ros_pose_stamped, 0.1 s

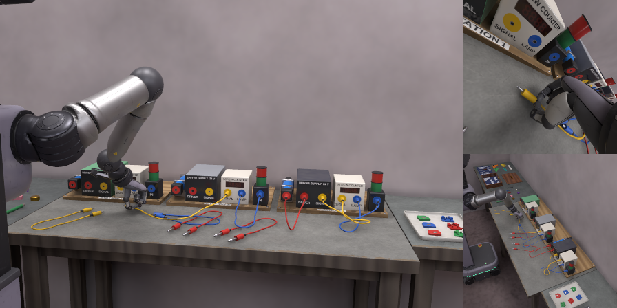R 488 -179 6, 0 0 -100, 83 -56 0, 0, tips 13 31 90, 16 43 92, 6 38 53, -8 36 48. Base. Camera -897 -689 469, 97 14 -19, 15 -99 1
pose: {position: {x: 0.4880, y: -0.1791, z: 0.0065}, orientation: {x: -0.882, y: -0.471, z: -0.001, w: 0.000}}
gripper: {position: 0.0000}
thumb: {thumb_x: 0.0135, thumb_y: 0.0312, thumb_z: 0.0903}
index: {index_x: 0.0159, index_y: 0.0432, index_z: 0.0918}
middle: {middle_x: 0.0055, middle_y: 0.0377, middle_z: 0.0531}
ring: {ring_x: -0.0084, ring_y: 0.0359, ring_z: 0.0476}
base: {forward: 0.0000, left: 0.0000, turn_left: 0.000}

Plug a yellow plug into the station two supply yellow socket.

pose: {position: {x: 0.4865, y: -0.1930, z: 0.0526}, orientation: {x: -0.909, y: -0.416, z: -0.001, w: 0.001}}
gripper: {position: 0.0006}
thumb: {thumb_x: 0.0158, thumb_y: 0.0438, thumb_z: 0.0841}
index: {index_x: 0.0184, index_y: 0.0325, index_z: 0.0846}
middle: {middle_x: 0.0055, middle_y: 0.0377, middle_z: 0.0530}
ring: {ring_x: -0.0083, ring_y: 0.0359, ring_z: 0.0475}
